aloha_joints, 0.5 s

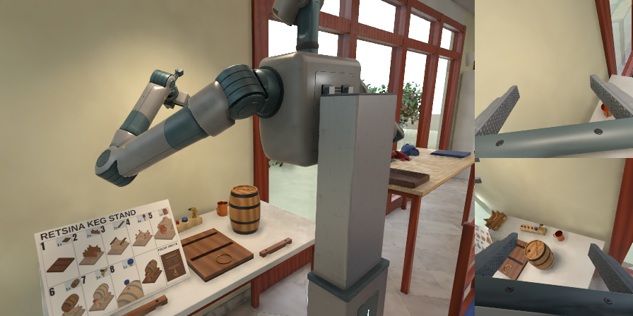R joints -9 61 58 130 -71 91 20, 410 -434 589, 60 54 -59, 36 -84 -40, 128. L joints 51 35 -24 130 -124 79 2, 638 116 599, 68 -60 -41, -73 -62 -30, 128. Torso joints 919. Base. Camera -463 671 636, 77 -60 -21, -62 -78 -3
[0.888, 0.615, -0.420, 2.264, -2.156, 1.378, 0.030, 1.00, -0.155, 1.069, 1.005, 2.274, -1.243, 1.582, 0.348, 1.00, 0.919, 0.000, 0.000, 0.000]

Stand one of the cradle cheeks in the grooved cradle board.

[1.061, 0.616, -0.542, 2.272, -2.199, 1.770, 0.326, 0.81, -0.155, 1.069, 1.006, 2.274, -1.243, 1.582, 0.348, 1.00, 0.918, 0.000, 0.000, -0.001]
